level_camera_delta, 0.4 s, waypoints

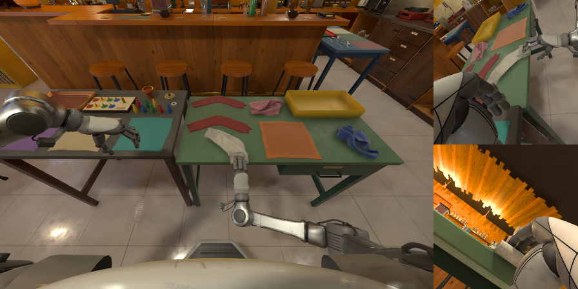R 99 636 387, 3 43 90, 1 -90 43, 80, tips 11 3 134, 25 100 135, 6 100 135, -12 98 131. L -342 415 330, 0 100 0, -87 0 -50, 69, tips 12 -8 134, 25 -94 135, 7 -93 135, -11 -94 131. Base. Head 0 50. Camera 1415, 0 77 64, 100 0 0

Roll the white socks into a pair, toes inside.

R496501496523505499486t501507500i500492500m500492500r500494500 L500500500500500500501t500500500i500500500m500500500r500500500 B500500500
